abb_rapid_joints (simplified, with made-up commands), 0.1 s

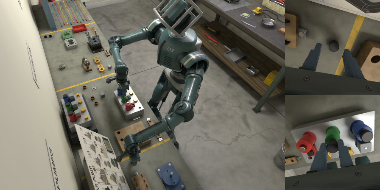R joints 82 10 -84 90 -97 95 -101, 430 26 143, -1 0 -100, 0 -100 0, 23. L joints 87 48 -112 57 103 -70 8, 550 432 39, -1 0 -100, 2 -100 0, 45. Torso joints 444. Base. Camera 726 898 1160, -30 -59 -75, -90 44 1
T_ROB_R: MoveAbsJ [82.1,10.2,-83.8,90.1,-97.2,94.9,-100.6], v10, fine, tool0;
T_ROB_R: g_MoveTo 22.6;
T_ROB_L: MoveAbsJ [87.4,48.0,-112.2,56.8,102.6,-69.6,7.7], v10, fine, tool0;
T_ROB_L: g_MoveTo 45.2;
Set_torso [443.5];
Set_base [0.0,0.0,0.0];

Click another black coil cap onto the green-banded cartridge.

T_ROB_R: MoveAbsJ [82.2,10.3,-83.8,90.1,-97.2,94.9,-100.7], v10, fine, tool0;
T_ROB_R: g_MoveTo 0.0;
T_ROB_L: MoveAbsJ [87.3,47.8,-112.1,56.6,102.6,-69.8,7.1], v10, fine, tool0;
